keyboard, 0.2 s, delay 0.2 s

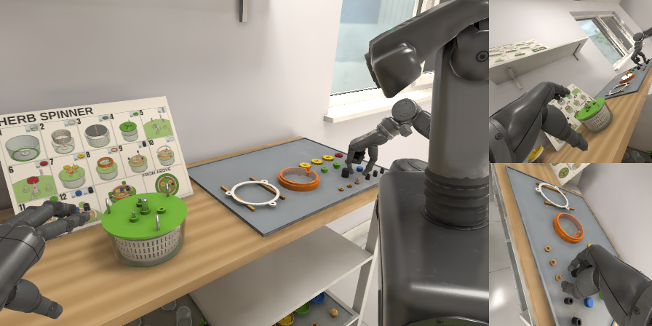R 370 421 910, 0 100 0, -97 0 24, 12, tips 15 28 124, 15 67 125, 6 43 74, -10 40 66, -21 39 59. L -223 286 323, 12 64 76, -10 77 -64, 96, tips 15 12 123, 21 -106 124, 4 -106 125, -13 -107 122, -28 -104 102. Base. Camera 467, 1 40 92, 100 -2 0

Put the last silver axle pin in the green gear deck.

R> a1 f7 s2 x9 thumb 0 3 0 index 0 -3 0
